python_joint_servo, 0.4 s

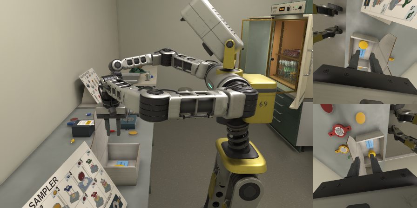R joints 107 40 -111 74 121 -76 -63, 538 -208 275, 0 31 -95, -100 -1 0, 30. L joints 94 23 -90 81 96 -87 -32, 503 69 260, 0 -11 -99, 100 0 0, 30. Torso joints 481. Base. Camera 309 1046 687, 2 -95 -30, -100 -2 -1
right.servo_j([1.863, 0.706, -1.937, 1.284, 2.120, -1.319, -1.105])
right.gripper.move(0.030)
left.servo_j([1.637, 0.410, -1.562, 1.410, 1.681, -1.522, -0.565])
left.gripper.move(0.030)
torso.move(0.481)
base.move(0.000, 0.000, 0.000)

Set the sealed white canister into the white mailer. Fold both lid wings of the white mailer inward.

right.servo_j([1.754, 0.597, -1.890, 0.914, 2.195, -1.395, -1.344])
left.servo_j([1.644, 0.368, -1.549, 1.051, 1.741, -1.534, -0.873])
torso.move(0.480)
